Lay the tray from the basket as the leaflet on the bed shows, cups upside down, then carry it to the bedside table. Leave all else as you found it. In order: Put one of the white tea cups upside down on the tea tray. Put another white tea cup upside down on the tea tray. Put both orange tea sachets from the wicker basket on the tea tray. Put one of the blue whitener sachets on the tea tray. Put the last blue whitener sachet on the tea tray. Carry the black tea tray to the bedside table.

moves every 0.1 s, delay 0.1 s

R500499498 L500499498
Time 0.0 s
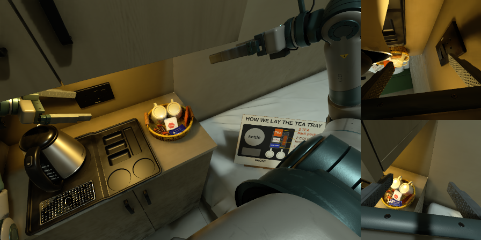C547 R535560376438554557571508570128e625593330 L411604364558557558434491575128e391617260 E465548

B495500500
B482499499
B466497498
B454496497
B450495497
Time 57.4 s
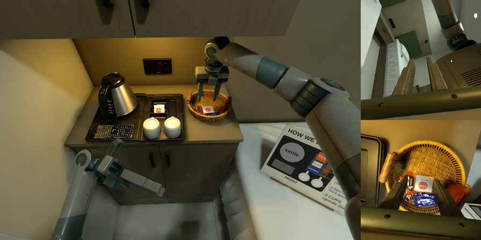C547 R533631406499599512600500506060e593573337 L488616293591489460483402490028e414654242 E498547

R507506497496500500500
hold
R501499499
hold
hold
R499510495497500499466
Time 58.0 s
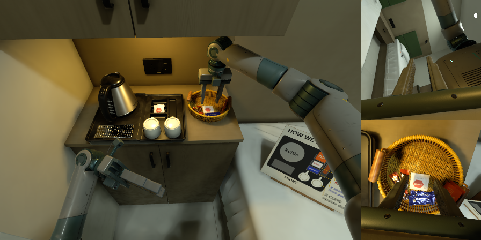C547 R535634405499600507600501506060e593573337 L488616293591489459483402490028e414654242 E498547

R499521492494499498500
R499526492493499498500
R499523494
R500514497
R500507499
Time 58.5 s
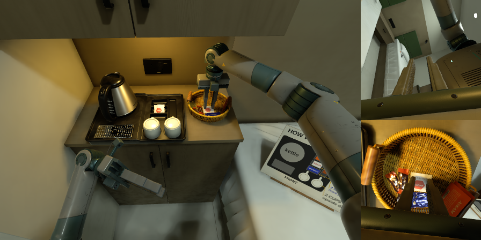C547 R535642403501600500600499506026e589576337 L488616293591489460483402490028e414654242 E498547

R502502506
R503500514
R505499521
R505499524
R505499524
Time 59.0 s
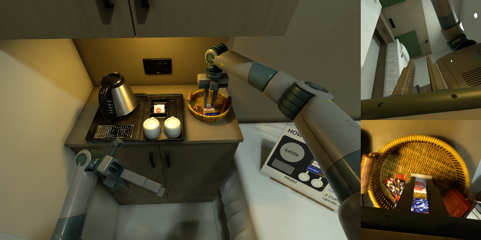C547 R536643409501600500600499506026e584575339 L488616293591489459483402490028e414654242 E498547

R505499521
R504499515
R503498507
R501491502
R500483500500500500536
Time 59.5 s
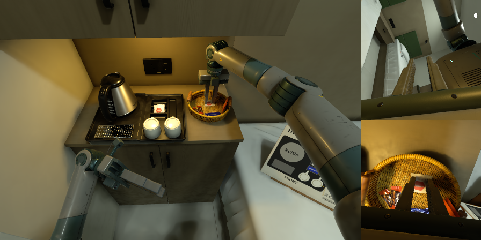C547 R538642415501600500600499506026e579573340 L488616293591489459483402490028e414654242 E498547

R500476498
R500475496500500500500
R500482496
hold
hold
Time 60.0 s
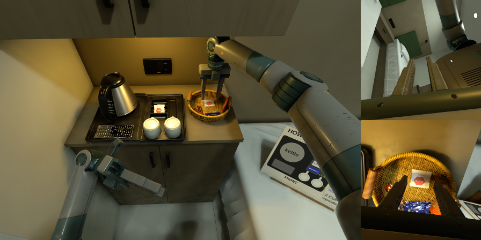C547 R537635414501600500600499506062e580570341 L488616293591489459483402490028e414654242 E498547

hold
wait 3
R500506499
R500513499
R500519498500500501500
R500519498
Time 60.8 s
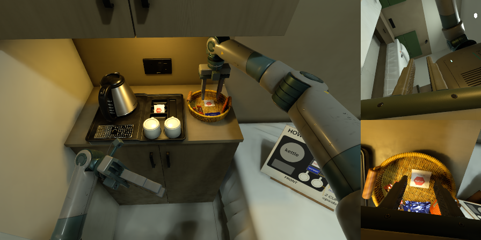C547 R538636414501600500600499506062e580570341 L488616293591489459483402490028e414654242 E498547

R500516498
R500512499501500500500
R500507499
hold
hold
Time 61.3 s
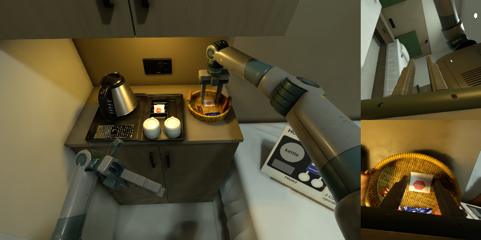C547 R537643414500600500600500507062e580574340 L488616293591489459483402490028e414654242 E498547

hold
R500499499500500500482
hold
hold
R500499498
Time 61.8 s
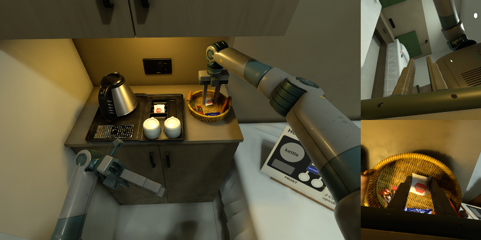C547 R537643414500600500600500506044e580574340 L488616293591489459483402490028e414654242 E498547

R500496498
R500490498
R500485497503500500500
R498483496506500501500
R497482493510500501500
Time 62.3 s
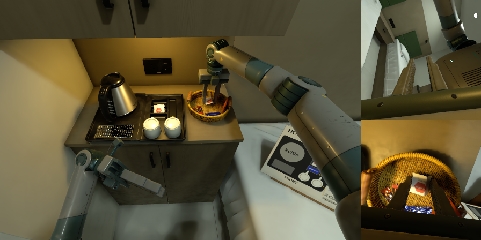C547 R537641414500600502600500506044e581573340 L488616293591489459483402490028e414654242 E498547

R495480490513500501500
R494478488516500501500
R493477487517500501500
R493478488516500502500
R494482490513500501500
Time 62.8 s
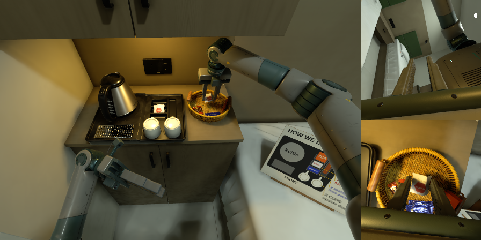C547 R535633411499598521600499506044e594573337 L488616293591489459483402490028e414654242 E498547

R496487493509500501500
hold
R499496497
hold
hold
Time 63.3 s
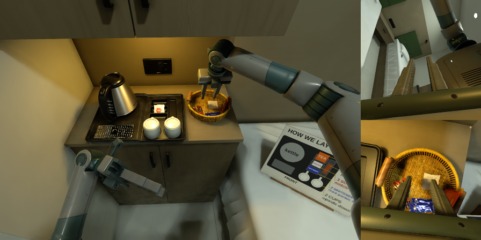C547 R534629409498595531600500506044e601573334 L488616293591489459483402490028e414654242 E498547

R500499499
R500500499499500500515
R503503500496499500500
R507507500492499500500
R512513501486500499500
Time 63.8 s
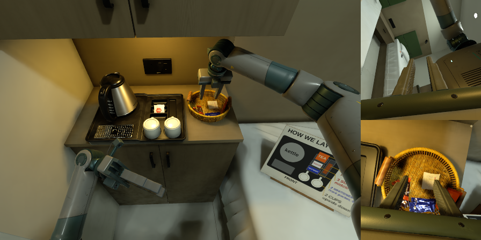C547 R534629409498596529600500507059e600573334 L488616293591489459483402490028e414654242 E498547

R516517502482500499500
R516517502481500499500
R515516501483500499500
R511514500487500499500
R508513499491500499500
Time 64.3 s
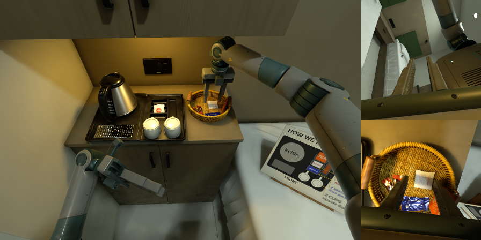C547 R540637410499600504600501507059e591572338 L488616293591489460483402490028e414654242 E498547

R505513499
R503513499
R501513499
R500512499
R500509499
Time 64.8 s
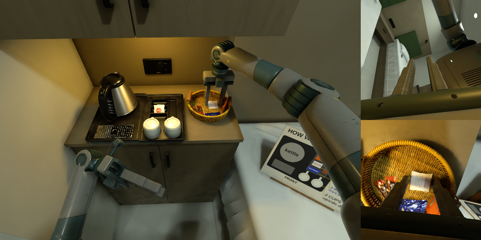C547 R542642410500600500600500507059e588574338 L488616293591489459483402490028e414654242 E498547

hold
hold
R500500499500500500483
hold
hold
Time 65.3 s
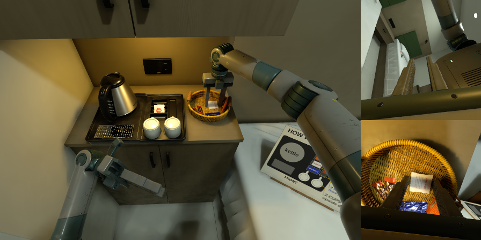C547 R542643410500600500600500507042e588575338 L488616293591489459483402490028e414654242 E498547

hold
R500499499
R500494499
R499489499501500500500
R498484498504500500500
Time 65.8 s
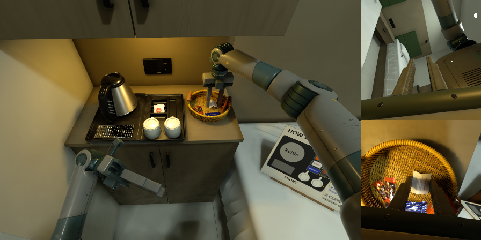C547 R541643410500600500600500507042e588575338 L488616293591489459483402490028e414654242 E498547

R495483497507500501500
R492481497512500501500
R489479497515500501500
R487477496517500501500
R487477496517500501500
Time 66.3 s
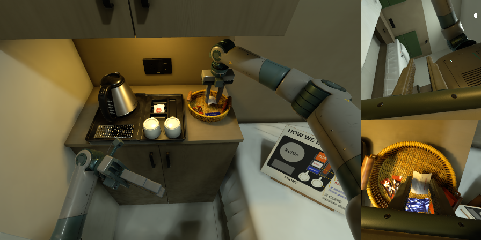C547 R538635409499599516600500507042e596573336 L488616293591489459483402490028e414654242 E498547

R489480496515500502500
R492484497511500502500
R494489498507500501500
hold
hold
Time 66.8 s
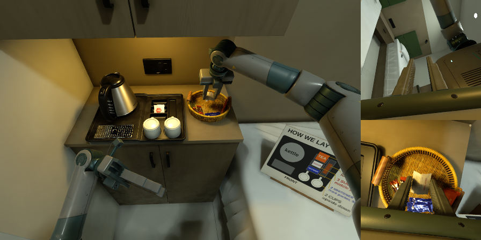C547 R535629409498595530600500507042e601573334 L488616293591489459483402490028e414654242 E498547

hold
R500499498
hold
R495496497501500500500
R485490496504500500500
R471483493506501500500
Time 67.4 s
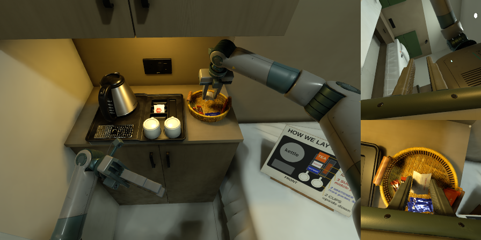C547 R534629408498595531600500507042e601573334 L488616293591489459483402490028e414654242 E498547

R458477490509501500500
R448476487510502501500
R442481486509501501500
R439489486507501501500
R436498486505501500500
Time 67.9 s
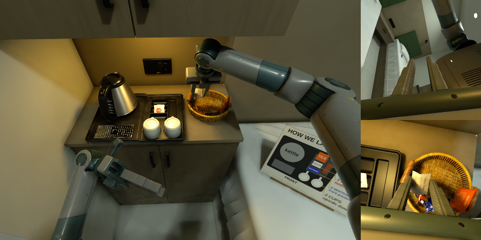C547 R519622405498591541600500505042e594572337 L488616293591489459483402490028e414654242 E498547

R434506488
R434513490502500500500
R435516493
R438518495
R446518496
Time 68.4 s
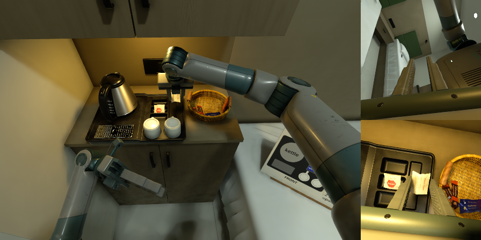C547 R493624401498589545600500504042e573574341 L489616293591489459483402490028e414654242 E498547

R457518497
R471518497
R483519498
R492519498
R497518499
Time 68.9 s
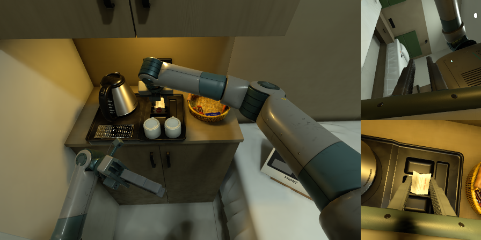C547 R477632400498589545600500504042e558578341 L489616293591489459483402490028e415654242 E498547

R500515499
hold
R501503499500500500508
hold
hold
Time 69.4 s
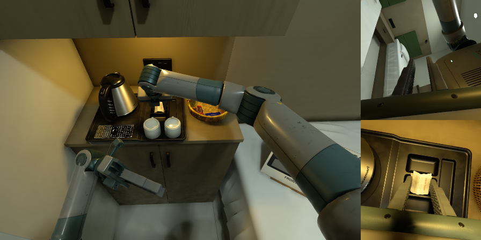C547 R475638400498589545600500505049e557581340 L489616293591489459483402490028e414654242 E498547

hold
R501495497
R501487493
R503481492
R508477493
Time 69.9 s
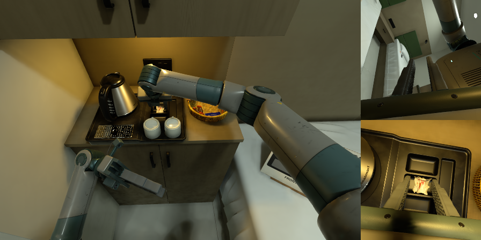C547 R476637399498589545600500505050e557580340 L489616293591489459483402490028e414654242 E498547

R517475497
R527473502
R539473506500500500496
R550474509499500500500
R559479510497499500500
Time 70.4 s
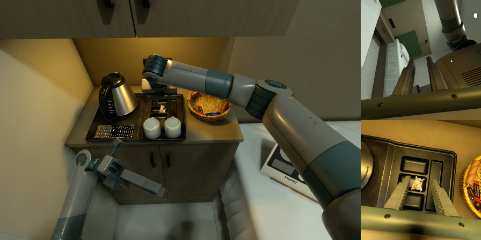C547 R484626399498589545600500505046e568575341 L489616293591489460483402490028e415654242 E498547

R566484510496498500500
R571489509494498500500
R571492509494498500500
R566495508493498500500
R555500506492498499500
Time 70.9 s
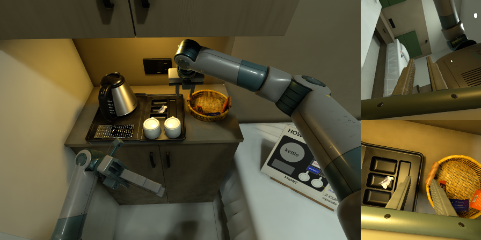C547 R508621403497591540600500507046e585572339 L488616293591489460483402490028e414654242 E498547

R542506504491498499500
R529513502489498499500
R519520502486498498500
R512527501482498498500
R507528500482499498500
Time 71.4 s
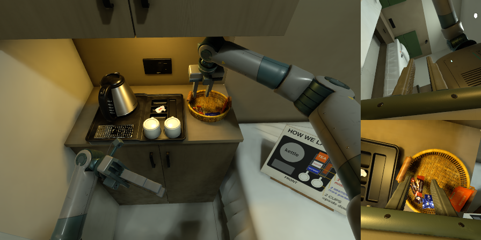C547 R524624405497596527600500510046e594571337 L488616293591489460483402490028e414654242 E498547

R505525499484499498500
R503518498489499499500
hold
hold
R501500499
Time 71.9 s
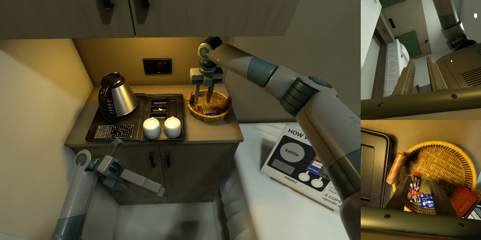C547 R527634405499600507599500511046e586573339 L488616293591489459483402490028e414654242 E498547

hold
hold
hold
hold
hold
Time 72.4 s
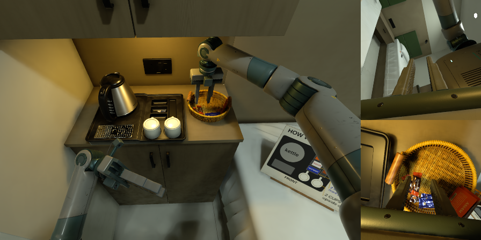C547 R527634406499600507599500512046e586573339 L488616293591489459483402490028e414654242 E498547

hold
hold
hold
hold
hold
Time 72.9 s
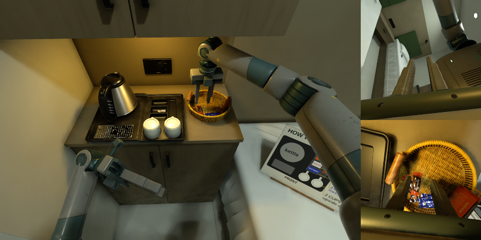C547 R527634406499600507599500511046e586573339 L488616293591489459483402490028e414654242 E498547

hold
hold
hold
hold
hold
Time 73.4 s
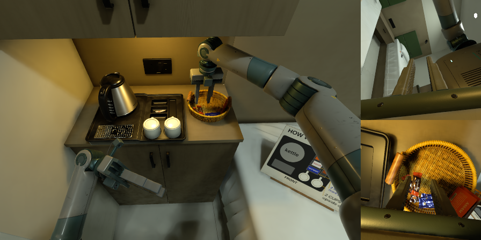C547 R527634406499600507599500511046e586573339 L488616293591489459483402490028e414654242 E498547

hold
hold
hold
hold
hold
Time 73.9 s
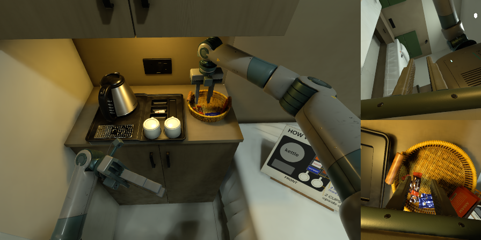C547 R527634406499600507599500511046e586573339 L488616293591489459483402490028e414654242 E498547

hold
hold
hold
hold
hold
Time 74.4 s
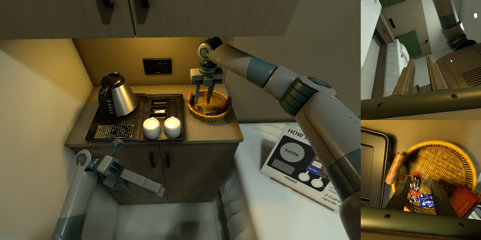C547 R527634406499600507599500511046e586573339 L488616293591489459483402490028e414654242 E498547

hold
hold
hold
hold
hold
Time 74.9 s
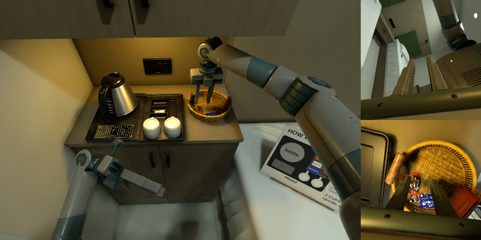C547 R527634406499600507599500511046e586573339 L488616293591489459483402490028e414654242 E498547

hold
hold
hold
hold
hold
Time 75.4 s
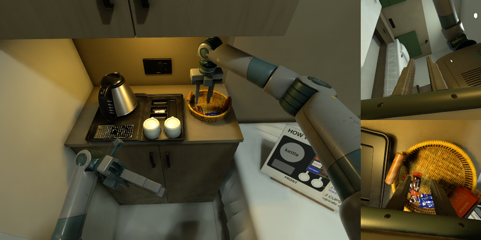C547 R527634406499600507599500511046e586573339 L488616293591489459483402490028e414654242 E498547

hold
hold
hold
hold
hold
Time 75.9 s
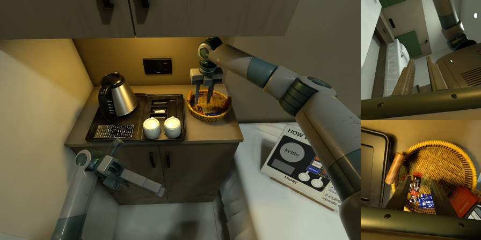C547 R527634406499600507599500511046e586573339 L488616293591489459483402490028e414654242 E498547

hold
hold
hold
hold
hold
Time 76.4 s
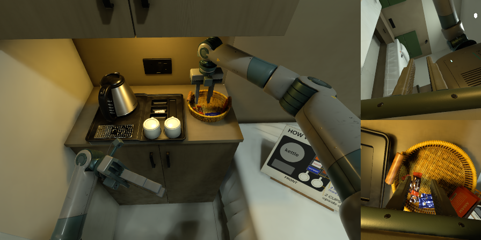C547 R527634406499600507599500511046e586573339 L488616293591489459483402490028e414654242 E498547

hold
hold
hold
hold
hold
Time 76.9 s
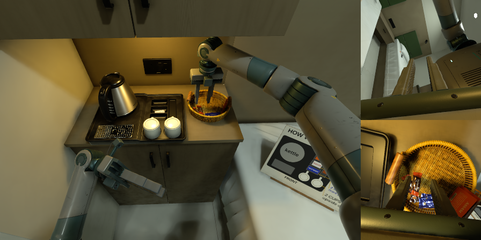C547 R527634406499600507599500511046e586573339 L488616293591489459483402490028e414654242 E498547

hold
hold
hold
R497506499497500499460
R494513499495501499460
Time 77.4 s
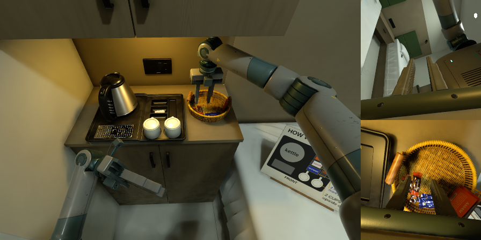C547 R527634406499600507599500511046e586573339 L488616293591489459483402490028e414654242 E498547

R492518499494501499474
R493519499495500499500
R496517499
R499513499498500500500
R500508499
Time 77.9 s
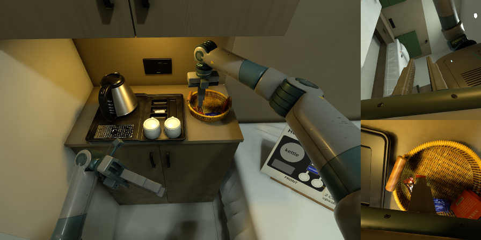C547 R524640406500600501599500511000e580574340 L489616293591489459483402490028e414654242 E498547

R500503500
R503500506
R507499513
R511499520
R513499522
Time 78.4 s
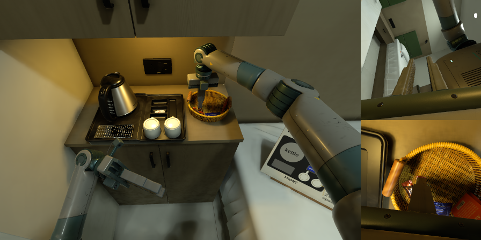C547 R525642408500600500599500511000e577575340 L488616293591489459483402490028e414654242 E498547

R513499522
R511499520
R508499514
R504498507
R502491502
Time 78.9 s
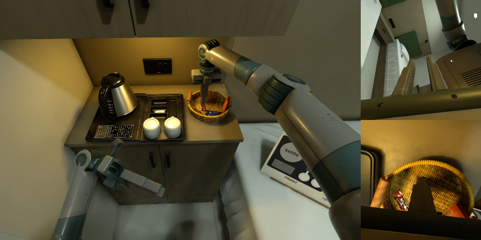C547 R529643416500600499599500511000e571572342 L488616293591489459483402490028e414654242 E498547

R502484499501500499540
R502480494501500500540
R502482489500500500529
R502485484500500500500
R502489481
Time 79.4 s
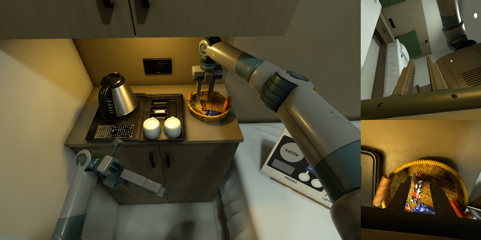C547 R530638416500600500599500511044e573570342 L488616293591489459483402490028e414654242 E498547

R502493485
R501496490
hold
hold
hold
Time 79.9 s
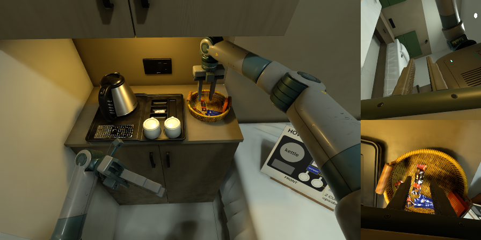C547 R531635411500600500599500511044e579570341 L488616293591489459483402490028e414654242 E498547

R499506496500502500491
R498513495500504500500
R497519494500505500500
R498519495500505501500
R498516496
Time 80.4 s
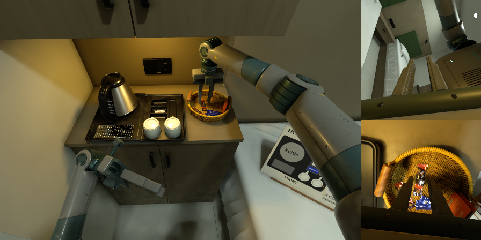C547 R530639410500600500600500507035e579572341 L488616293591489459483402490028e414654242 E498547

R499512497
R500507498
hold
hold
R500500499500500500482
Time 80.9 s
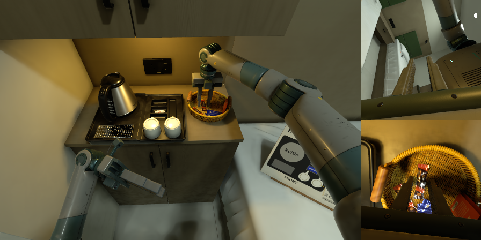C547 R530643409500600500600500505035e579575340 L488616293591489459483402490028e414654242 E498547

hold
hold
hold
R500499499
R500494499
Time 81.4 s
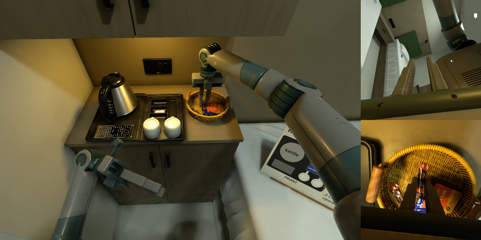C547 R529643410500600500600500505017e579575340 L488616293591489459483402490028e414654242 E498547

R500488499501500500500
R500484499504500500500
R499482498508500500500
R498480498512500500500
R497477498515500501500
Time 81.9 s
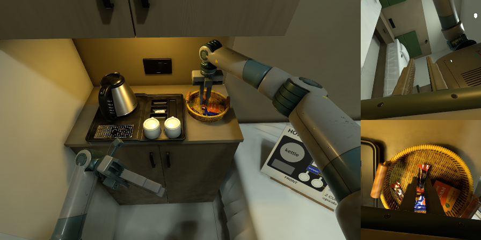C547 R529638409500600507600500505017e584573339 L488616293591489459483402490028e414654242 E498547

R496475498517500501500
R496474497517500501500
R496478497515500501500
R497482498511500501500
R498489498507500501500
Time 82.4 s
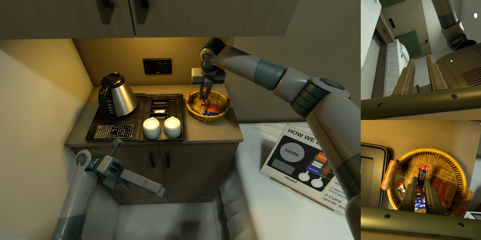C547 R528630409499596527600500505017e593572337 L488616293591489459483402490028e414654242 E498547

hold
hold
hold
hold
R492492499502500500500
R483484498504501500500
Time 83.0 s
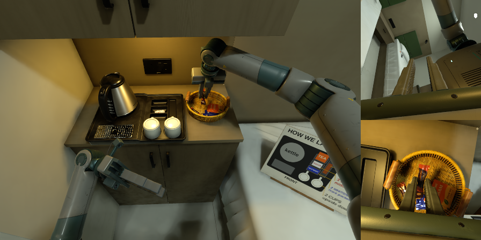C547 R527628409498595531600500505017e596572336 L488616293591489459483402490028e414654242 E498547

R472478497506501500500
R465477495507501500500
R460483495506500500500
R456490495504500500500
R454498496501500500500
